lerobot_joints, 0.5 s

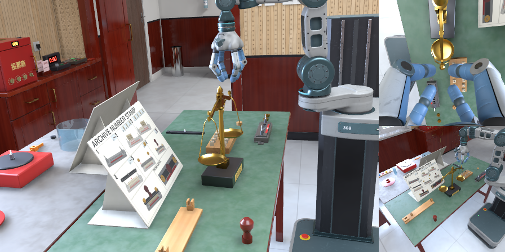R joints 53 22 -4 103 -2 82 63, 241 -422 1097, 0 1 -100, -73 -68 -1, 36, tips 0 -27 158, 27 0 157, 0 28 158, -28 0 157. Torso joints 589. Base. Camera 1637 -58 1413, -88 -34 -33, -33 94 -7
{"j1.pos": 52.8, "j2.pos": 22.2, "j3.pos": -4.4, "j4.pos": 102.8, "j5.pos": -1.7, "j6.pos": 82.3, "j7.pos": 63.5, "grip.pos": 22, "thumb_x.pos": 0.0, "thumb_y.pos": -27.0, "thumb_z.pos": 157.8, "index_x.pos": 27.5, "index_y.pos": 0.0, "index_z.pos": 157.0, "middle_x.pos": 0.0, "middle_y.pos": 27.7, "middle_z.pos": 157.8, "ring_x.pos": -27.7, "ring_y.pos": 0.0, "ring_z.pos": 157.5, "t1.pos": 589.2, "forward.pos": 0.0, "left.pos": 0.0, "turn_left.pos": 0.0}

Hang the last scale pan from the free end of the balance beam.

{"j1.pos": 53.1, "j2.pos": 22.0, "j3.pos": -4.4, "j4.pos": 96.4, "j5.pos": -2.2, "j6.pos": 88.3, "j7.pos": 64.0, "grip.pos": 22, "thumb_x.pos": 0.0, "thumb_y.pos": -27.0, "thumb_z.pos": 157.8, "index_x.pos": 27.6, "index_y.pos": 0.0, "index_z.pos": 157.0, "middle_x.pos": 0.0, "middle_y.pos": 27.6, "middle_z.pos": 157.9, "ring_x.pos": -27.8, "ring_y.pos": 0.0, "ring_z.pos": 157.4, "t1.pos": 589.2, "forward.pos": -0.1, "left.pos": 0.0, "turn_left.pos": 0.0}
